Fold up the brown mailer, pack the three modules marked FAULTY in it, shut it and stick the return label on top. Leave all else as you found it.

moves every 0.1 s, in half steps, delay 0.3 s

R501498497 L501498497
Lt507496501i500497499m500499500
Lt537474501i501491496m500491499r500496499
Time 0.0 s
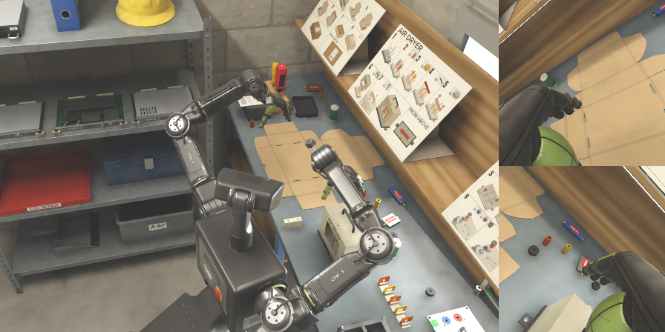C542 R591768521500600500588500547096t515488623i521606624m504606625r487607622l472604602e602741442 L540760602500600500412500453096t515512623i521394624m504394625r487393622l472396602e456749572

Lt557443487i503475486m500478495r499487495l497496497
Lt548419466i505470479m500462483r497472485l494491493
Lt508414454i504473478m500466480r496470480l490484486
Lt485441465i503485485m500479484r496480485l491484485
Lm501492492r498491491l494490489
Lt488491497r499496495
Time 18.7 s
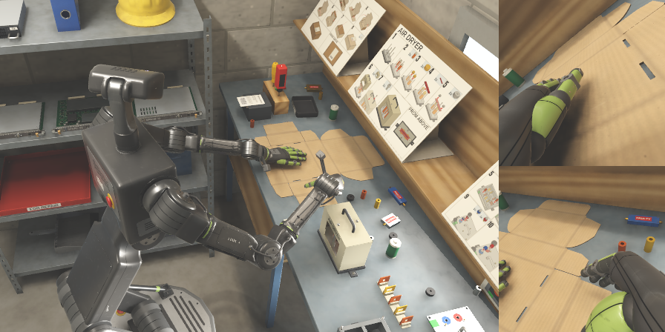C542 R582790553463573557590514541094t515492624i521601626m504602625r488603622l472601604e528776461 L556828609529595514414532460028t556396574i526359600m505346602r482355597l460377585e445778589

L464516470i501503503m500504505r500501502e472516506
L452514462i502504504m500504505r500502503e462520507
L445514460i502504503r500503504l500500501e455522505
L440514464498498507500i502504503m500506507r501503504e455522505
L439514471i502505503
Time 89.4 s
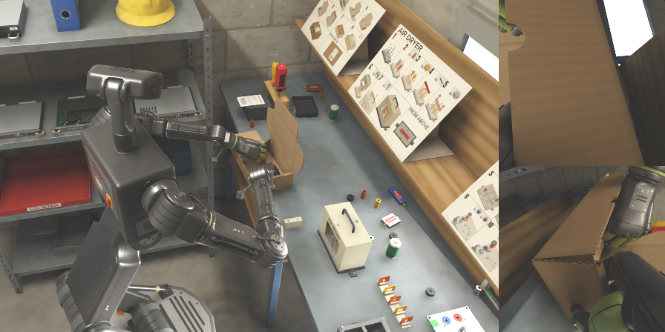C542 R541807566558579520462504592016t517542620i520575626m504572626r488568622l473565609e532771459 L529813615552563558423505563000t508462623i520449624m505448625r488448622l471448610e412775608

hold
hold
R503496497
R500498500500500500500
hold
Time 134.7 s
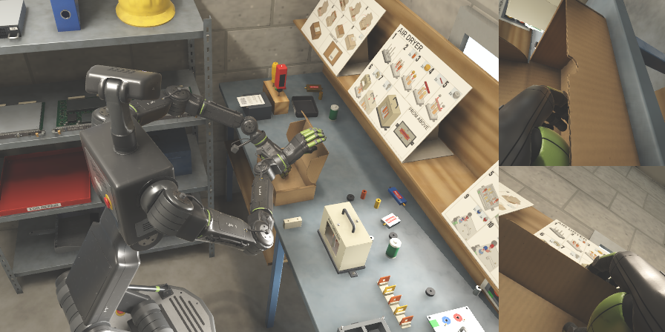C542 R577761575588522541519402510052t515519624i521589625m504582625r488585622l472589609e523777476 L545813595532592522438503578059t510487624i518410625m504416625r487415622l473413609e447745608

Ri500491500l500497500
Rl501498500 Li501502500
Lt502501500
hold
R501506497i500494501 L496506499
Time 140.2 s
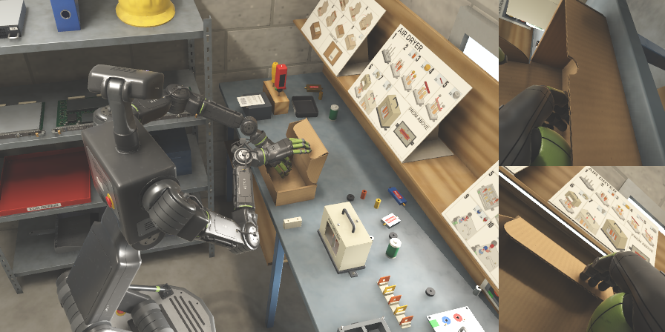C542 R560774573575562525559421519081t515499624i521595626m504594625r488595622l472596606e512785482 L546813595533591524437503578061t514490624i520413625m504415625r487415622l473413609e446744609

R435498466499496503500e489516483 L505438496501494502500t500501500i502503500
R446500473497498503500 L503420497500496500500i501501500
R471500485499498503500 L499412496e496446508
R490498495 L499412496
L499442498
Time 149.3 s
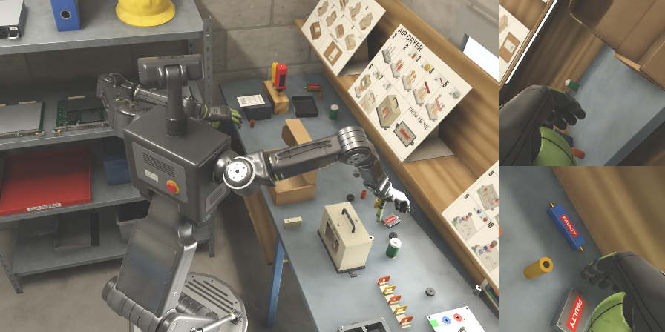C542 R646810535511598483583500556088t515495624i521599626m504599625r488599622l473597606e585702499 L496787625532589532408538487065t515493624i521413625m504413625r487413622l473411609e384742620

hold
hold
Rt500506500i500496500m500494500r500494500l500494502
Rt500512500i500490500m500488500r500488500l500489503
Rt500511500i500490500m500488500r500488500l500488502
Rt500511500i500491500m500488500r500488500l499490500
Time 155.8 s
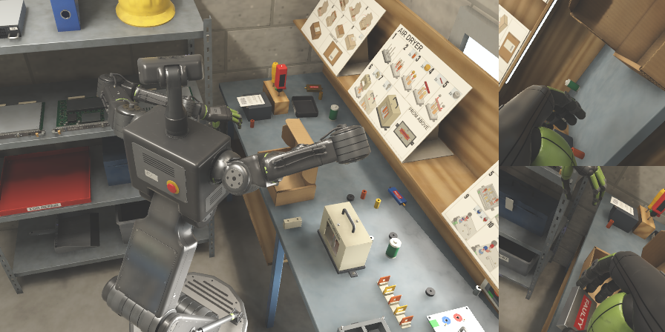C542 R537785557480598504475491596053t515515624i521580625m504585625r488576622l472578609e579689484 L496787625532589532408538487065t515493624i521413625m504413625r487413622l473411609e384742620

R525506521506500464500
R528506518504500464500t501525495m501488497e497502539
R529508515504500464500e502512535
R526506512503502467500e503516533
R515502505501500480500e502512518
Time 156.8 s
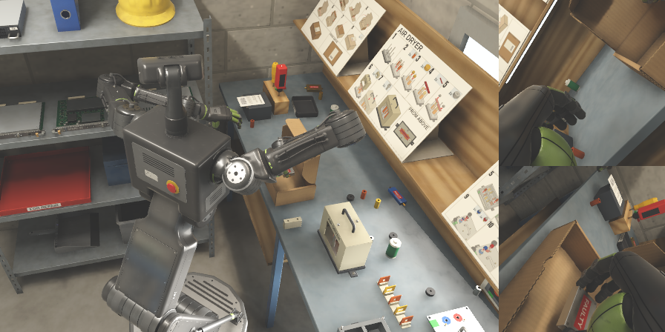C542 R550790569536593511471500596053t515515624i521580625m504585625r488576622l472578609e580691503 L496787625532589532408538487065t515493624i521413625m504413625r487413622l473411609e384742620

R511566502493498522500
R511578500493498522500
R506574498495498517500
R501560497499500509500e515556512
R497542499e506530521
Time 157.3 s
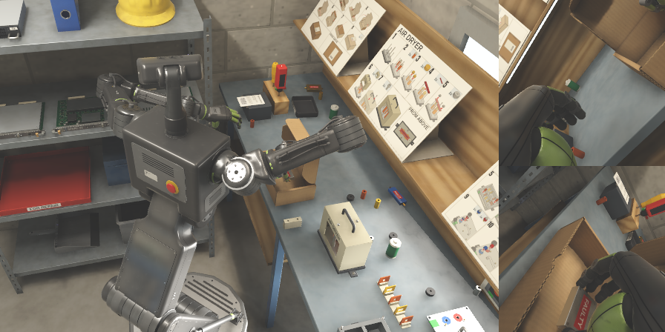C542 R550797570528596508471500596053t515515624i521580625m504585625r488576622l472578609e583698503 L496787625532589532408538487065t515493624i521413625m504413625r487413622l473411609e384742620

R497518499e498514518
R497504499
hold
hold
R499498498500500500500
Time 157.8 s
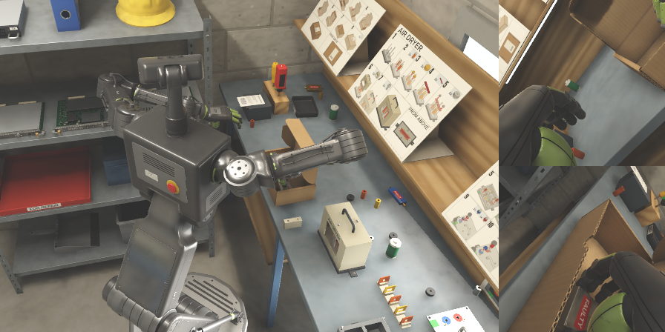C542 R551812570520598507470500595053t515515624i521580625m504585625r488576622l472578609e586709507 L496787625532589532408538487065t515493624i521413625m504413625r487413622l473411609e384742620

hold
hold
hold
hold
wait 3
Rt502524495
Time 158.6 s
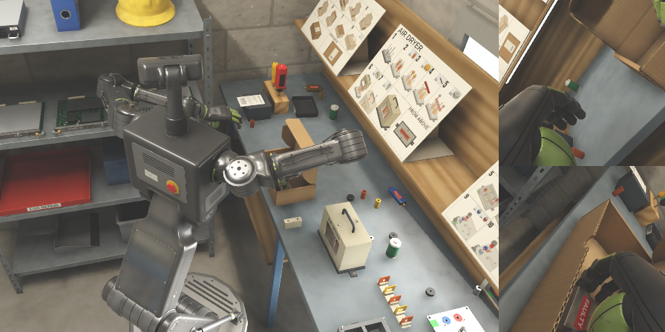C542 R551812570520598507470499596053t515514624i521580625m504585625r488576622l472578609e586709506 L496787625532589532408538487065t515493624i521413625m504413625r487413622l473411609e384742620

Rt501512499i500494500m500494500
Rt500499500i500501500m500501500
Rt500498500i500502500m500503500r500503500l500503500
Rt500496500i500504500m500505500r500505500l500505500
Rt500493500i500505500m500506500r500511500l500510500
Rm500502500
Rt500497500i500501500m500497500r500505500
hold
Rt500501500
hold
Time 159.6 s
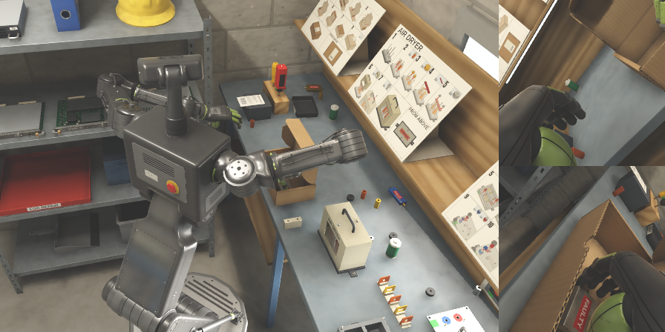C542 R551812570520598507470499595066t515507624i521586626m504590625r488586622l472588609e586709507 L496787625532589532408538487065t515493624i521413625m504413625r487413622l473411609e384742620

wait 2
R499480498
R499452498501500496500
R499430498501500491500
R497420497503500486500
R487424505508500487500
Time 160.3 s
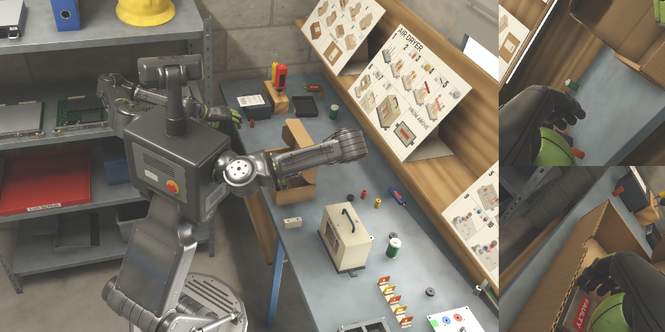C542 R551812570520598507470499596064t515507624i521586626m504587625r488587622l472589609e586708506 L496787625532589532408538487065t515493624i521413625m504413625r487413622l473411609e384742620

R476430517511502490500e485464495
R461442533513504502500
R443454548515506518500
R439456554515508529500
R444446550513512531500
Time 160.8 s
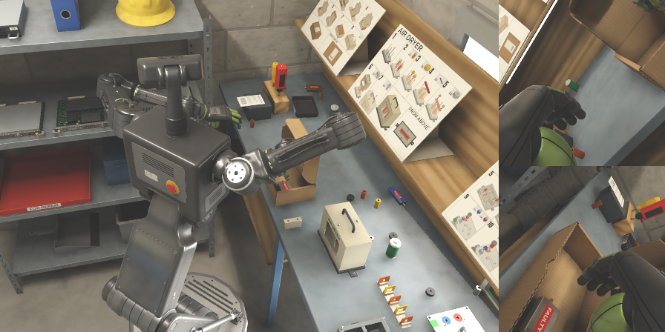C542 R549791572530595512471497596064t515507624i521586626m504587625r488587622l472589609e581692504 L496787625532589532408538487065t515493624i521413625m504413625r487413622l473411609e384742620

R458430536511518530500
R477416519507524525500
R501406496502528518500e484456450
R525406474497530510500e487462424
R542414457491528503500e485464410
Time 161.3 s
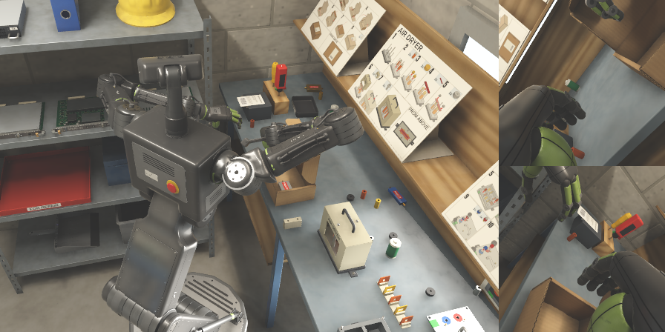C542 R534776585510597522484480597064t515507624i521586626m504587625r488587622l472589609e579691507 L496787626532589532408538487065t515493624i521413625m504413625r487413622l473411609e384742620

R551422448487526500500e476464404
R557432439487526498500e476476404
R560440432485524499500
R561452427483522500500
R563462422483520500500
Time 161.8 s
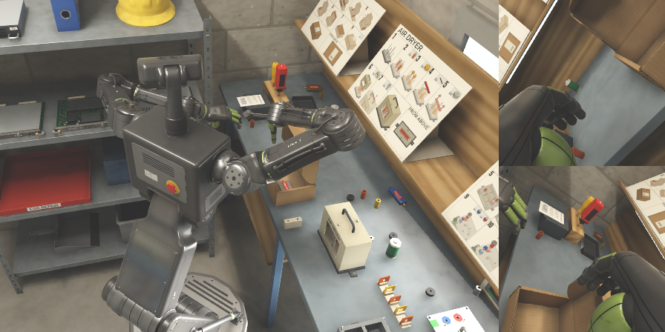C542 R541752578506598516512483598064t515507624i521586626m504587625r488587622l472589609e574680486 L496787625532589532408538487065t515493624i521413625m504413625r487413622l473411609e384742620

R566478417483518500500
R565494415484516502500e517580428
R561510421487514505500e523604441
R553524434492512507500e528626454
R547534443497510510500
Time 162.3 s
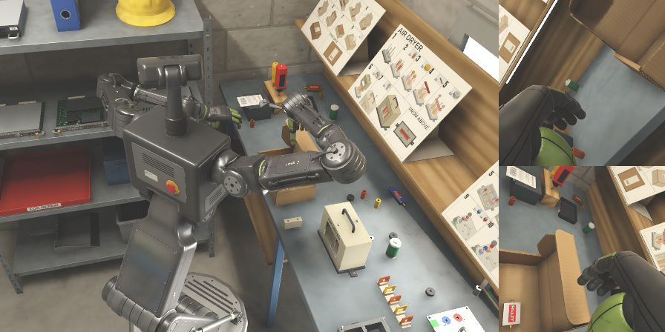C542 R557740557507600501531496595064t515507624i521586626m504587625r488587622l472589609e572687461 L496787625532589532408538487065t515493624i521413625m504413625r487413622l473411609e384742620

R542538457501508508500
R539542471503506508500e512676521
R538544476505506509500e488648513
R542548476510510509500e467626501
R556556480516514509500e449630501
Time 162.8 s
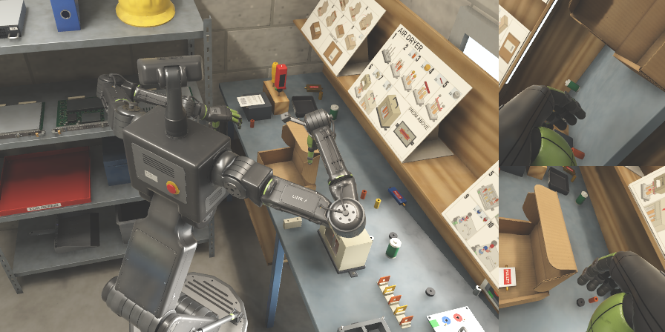C542 R570747540499600498540503592064t515507624i521586626m504587625r488587622l472589609e580728452 L496787625532589532408538487065t515493624i521413625m504413625r487413622l473411609e384742620

R570562488522518509500e438622499
R576558498526520508500
R580552505527522503500
R583544513525526499500
R586538520525526498500
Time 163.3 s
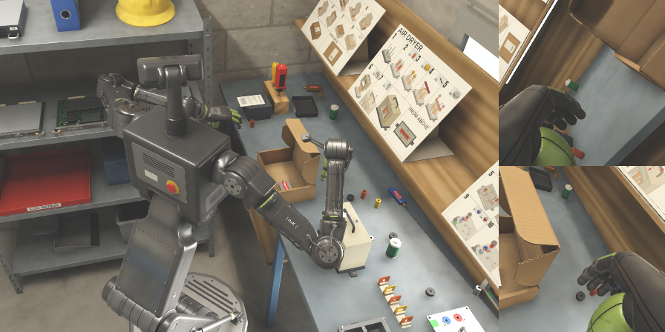C542 R584761536489599513550494587064t515507624i521586626m504587625r488587622l472589609e570766454 L496787625532589532408538487065t515493624i521413625m504413625r487413622l473411609e384742620

R590534525521526494500
R593534528518530491500
R592534531513530489500
R589534534510528488500
R588536538505528485500
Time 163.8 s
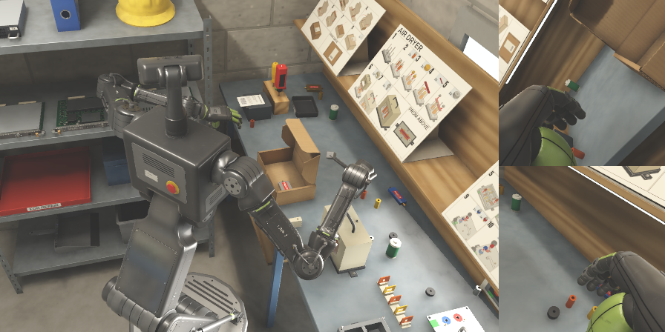C542 R608773541494592538568476570064t515507624i521586626m504587625r488587622l472589609e560781458 L496787625532589532408538487065t515493624i521413625m504413625r487413622l473411609e384742620

R586540539499530485500
R583544540492528484500
R579548544487528481500
R576554545484526480500
R515500501499502498500 B500500499
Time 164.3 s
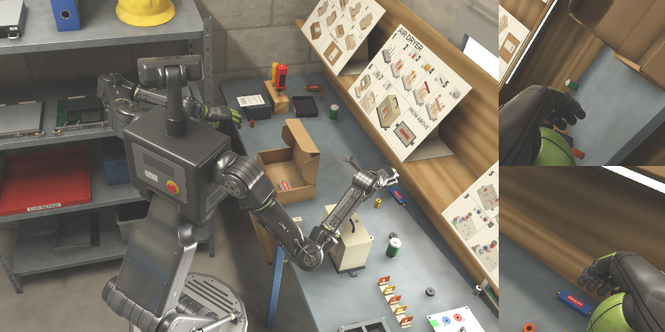C542 R632783550512589544579465549064t515507624i521586626m504587625r488587622l472589609e561785470 L496787625532589532408538487065t515493624i521413625m504413625r487413622l473411609e384742620

L507500502
hold
hold
hold
R504500499
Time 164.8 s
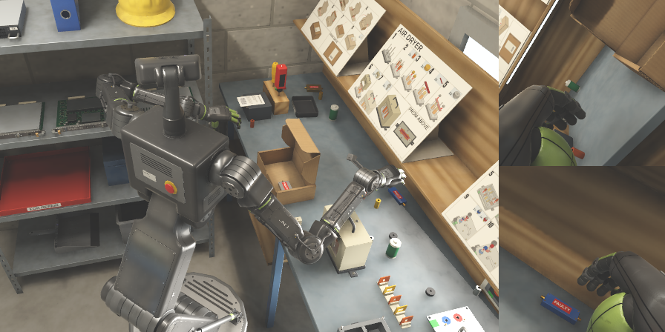C542 R641786553522589539582461542064t515507624i521586626m504587625r488587622l472589609e563786475 L495787625533589532408538487065t515493624i521413625m504413625r487413622l473411609e385742621

R499494498
R497488497
R494486496
hold
R493492498
hold
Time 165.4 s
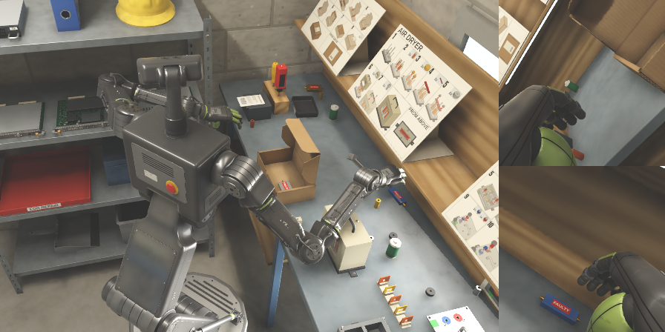C542 R641785553522589539582462542064t515507624i521586626m504587625r488587622l472589609e563786475 L497787625532589532408538488065t515493624i521413625m504413625r487413622l473411609e385742621

hold
Re504496494
Re516476469
Re528454447
Re530440442
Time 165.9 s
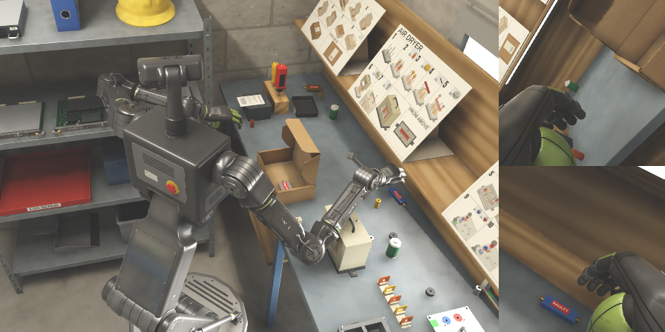C542 R640784552522589539582461542064t515507624i521586626m504587625r488587622l472589609e563785474 L496787625532589532408538488065t515493624i521413625m504413625r487413622l473411609e385742620

Re530434447
Re531430455
Re529428462
Re527426469
Re525426474
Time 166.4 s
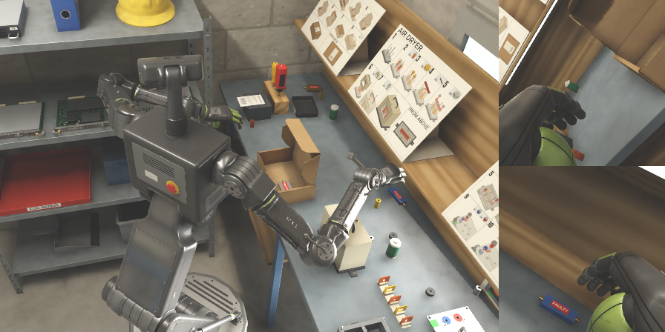C542 R640784552522589539582461542064t515507624i521586626m504587625r488587622l472589609e569773462 L497787625532589532408538488065t515493624i521413625m504413625r487413622l473411609e385741620

Re523426481
Re521426488
Re517434494
Re515442501
Re511452500
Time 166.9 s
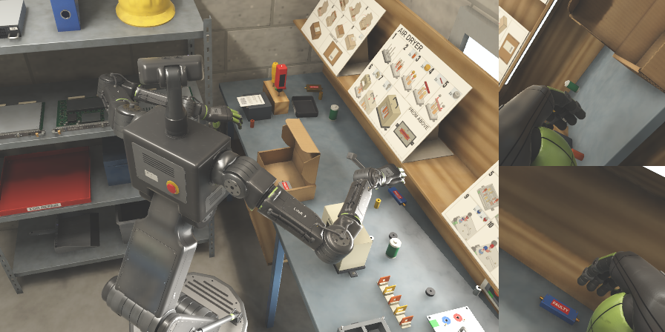C542 R640784552522589539582462542064t515507624i521586626m504587625r488587622l472589609e576753454 L497787625532589532408538488065t515493624i521413625m504413625r487413622l473411609e385742620

Re507466502
Re505474502
R497496497
Re503486501
hold
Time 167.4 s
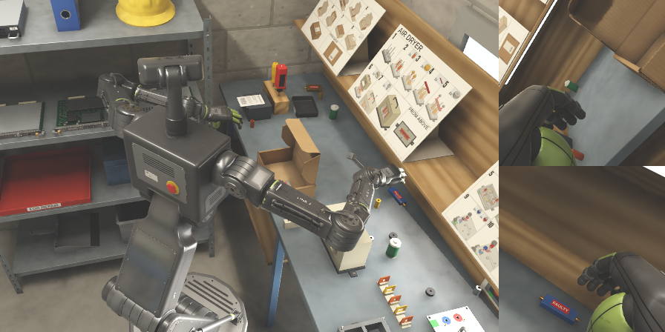C542 R640784553522589539582462542064t515507624i521586626m504587625r488587622l472589609e580738453 L497787625532589532408538488065t515493624i521413625m504413625r487413622l473411609e385742620

Re503488501
hold
Re503492501
hold
R499496498
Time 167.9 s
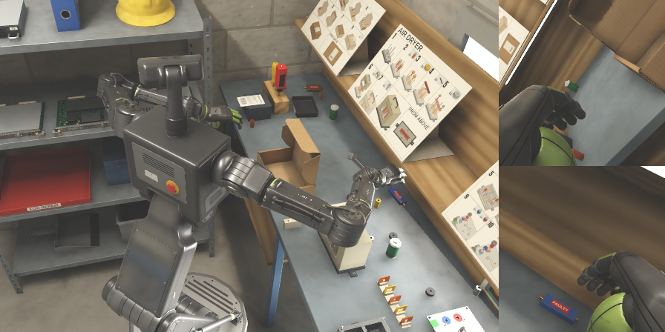C542 R640784552522590539582462542064t515507624i521586626m504587625r488587622l472589609e581734454 L497787625532589532408538487065t515493624i521413625m504413625r487413622l473411609e385741620

hold
hold
hold
R498498501
R503504501500502500500
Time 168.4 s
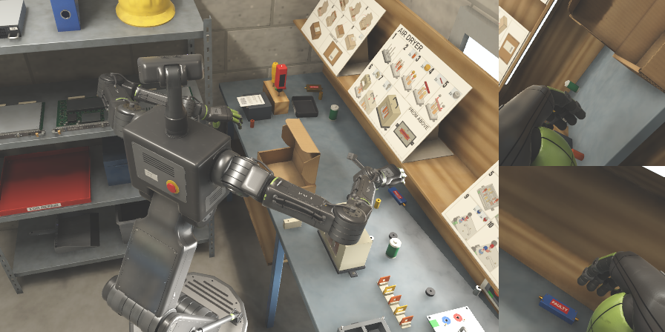C542 R640784552522589539582461542064t515507624i521586626m504587625r488587622l472589609e581733454 L497787625532589532408538488065t515493624i521413625m504413625r487413622l473411609e385741620

R510516503496508499500
R517528507493512498500e509526524
R522532513490512497500e514526538
R525530521488514496500e514528546
R523526528487514492500e518522555
R522516532485512488500e517514558
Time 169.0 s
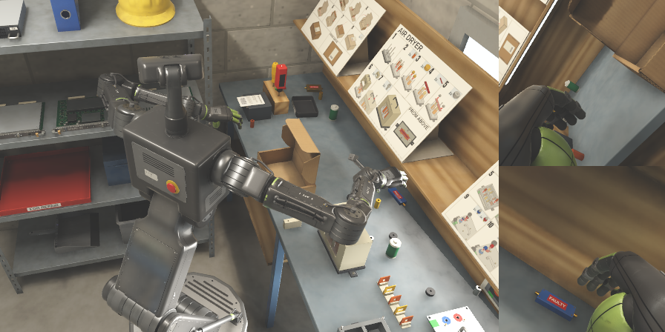C542 R644789553525591534585463538064t515507624i521586626m504587625r488587622l472589609e582736457 L497787625532589532408538488065t515493624i521413625m504413625r487413622l473411609e385741620

R520502533487510488500e514510557
R516494528489508487500e511502549
R511492519491506488500e507502538 L497498499
R506492511495504493500e504500522
hold
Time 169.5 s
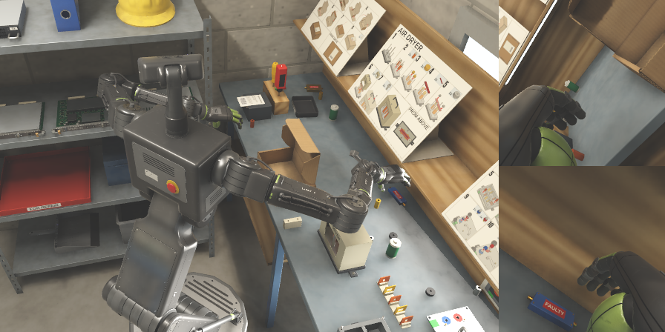C542 R651795561535592519585460533064t515507624i521586626m504587625r488587622l472589609e586741471 L497787625532589532408538488065t515493624i521413625m504413625r487413622l473411609e385741620

R497496499
hold
hold
R515520505493500515500t500507500i500494500m500493500r500493500l500494500
R532544512487500528500t500512500i500489500m500488500r500488500l500489500
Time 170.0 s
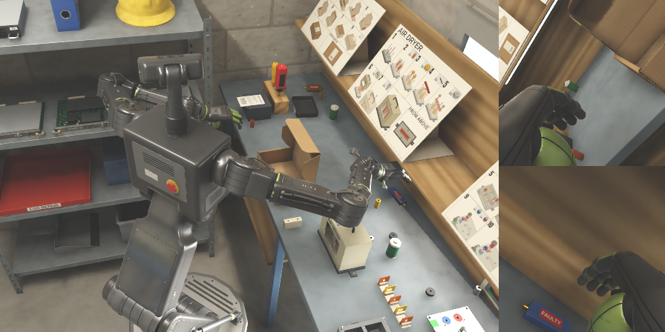C542 R653794563540591516584458533064t515507624i521586626m504587625r488587622l472589609e587741476 L497787625532589532408538488065t515493624i521413625m504413625r487413622l473411609e385741620

R536550517488500532500t500512500i500489500m500488500r500488500l500489500
R531550514487500530500t500510500i500488500m500488500r500488500l500490500
R520544510490500525500t500509500i500487500m500488500r500487500l500489500
R510538503492500520500t500510500i500491500m500489500r500494500l500489500
R504528499495500515500t500509500i500493500m500495500r500494500l500495500
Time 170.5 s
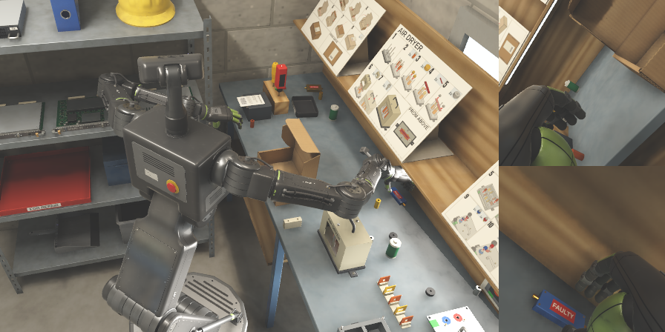C542 R659804565520598508591478535041t515519624i521575626m504574625r488574622l472577610e588743486 L497787625532589532408538487065t515493624i521413625m504413625r487413622l473411609e385741620

R499518498497500510500t500504500m500497500l500497500
R495514498i500498500m500499500
R495516498t500507497i500494498m500497499
Rt500501500i500498499m500499500
Rm500501500
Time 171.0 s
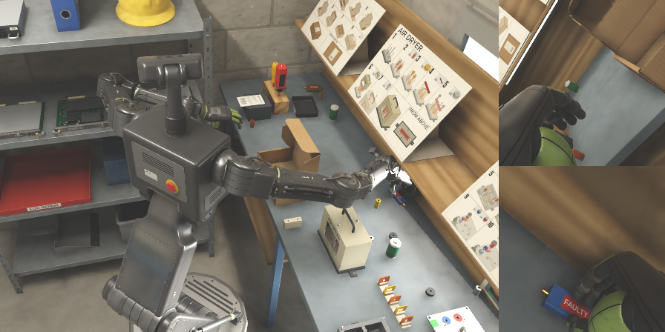C542 R661811567506600503593494536017t515530625i521563626m504562625r488563622l472565610e587746499 L496787625533589532408538488065t515493624i521413625m504413625r487413622l473411609e385741620

Rt500499500i500499500m500501500r500494500l500494500
Rt500504499i500496499m500499500r500500499l501500500
Rt501506498i500494499m500498499
Rt501507498r500497500l500497499
Rt501506498m500499500
